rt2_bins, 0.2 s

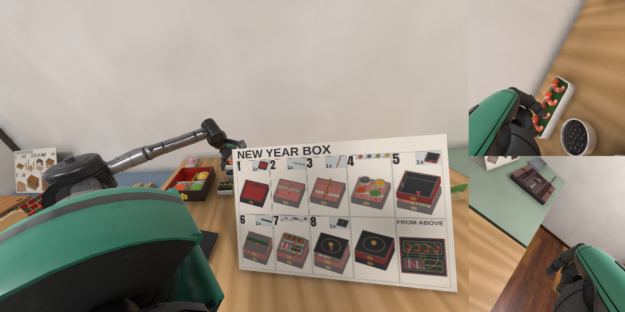R 450 -96 315, -1 -2 -100, 72 -70 1, 41, tips 15 8 124, 15 85 126, 6 44 74, -10 40 66, -21 39 60. L 400 610 87, -14 25 -96, -89 -46 0, 49, tips 15 -3 125, 15 -90 126, 6 -43 74, -10 -40 66, -22 -39 59. Base. Head 56 23. Camera 141 77 438, 42 77 -48, 82 -55 -16

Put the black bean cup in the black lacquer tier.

0 128 128 128 128 128 128 148 128 128 128 128 128 128 128 128 128 128 128 128 128 128 128 130 127 122 127 128 121 126 128 128 128 128 128 128 128 128 128 128 128 128 128 128 128 128 128 128 128 128
